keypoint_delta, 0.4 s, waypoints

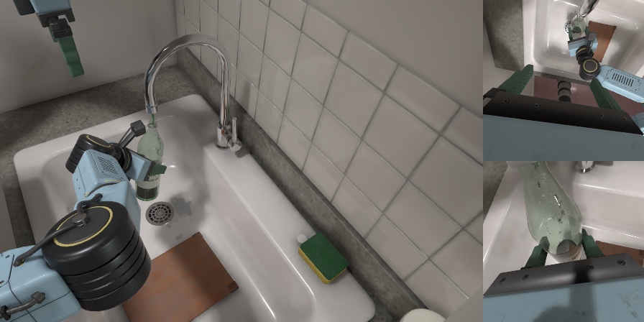R -183 654 539, 34 75 57, 87 -1 -50, 59. L -283 339 526, 0 100 0, 54 0 -84, 110. Camera 709, 5 76 65, 100 -7 0

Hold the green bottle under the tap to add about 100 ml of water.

R500500500506499496493500504 L500500501
